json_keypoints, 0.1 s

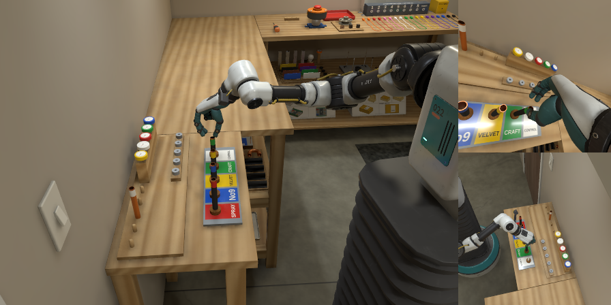R 450 -488 157, 1 0 -100, 86 -52 1, 23, tips 14 28 124, 24 66 125, 6 66 125, -10 41 60, -22 40 55. Base. Camera 544 519 784, -12 -81 -57, -99 17 -3
{"arm": {"points": [449.2, -488.0, 277.1, 432.0, -476.9, 156.9, 468.7, -498.9, 157.2], "thumb": [14.5, 28.1, 124.0], "index": [23.8, 66.1, 125.5], "middle": [5.7, 65.7, 124.8], "ring": [-10.0, 40.8, 59.6], "little": [-22.0, 40.5, 54.6]}, "base": [0.0, 0.0, 0.000]}

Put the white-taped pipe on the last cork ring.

{"arm": {"points": [485.5, -459.8, 289.8, 468.4, -449.1, 169.7, 504.3, -470.7, 169.9], "thumb": [14.5, 27.9, 124.0], "index": [24.0, 65.5, 125.4], "middle": [5.7, 66.0, 124.8], "ring": [-10.0, 40.7, 64.5], "little": [-20.9, 39.1, 58.0]}, "base": [0.0, 0.1, 0.000]}
